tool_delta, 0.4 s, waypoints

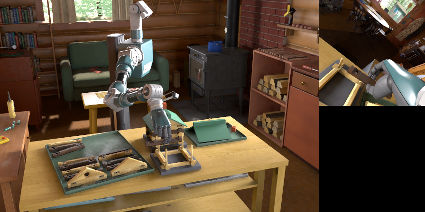R 11 664 1400, 0 100 0, 33 0 -94, 17, tips 15 30 124, 23 63 125, 6 63 125, -10 43 56, -22 42 51. Base. Camera 810, -1 34 94, 100 2 0

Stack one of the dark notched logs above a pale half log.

R556519495499500504485t501514496i500492497m500494498r499500501l500500500 B500500500
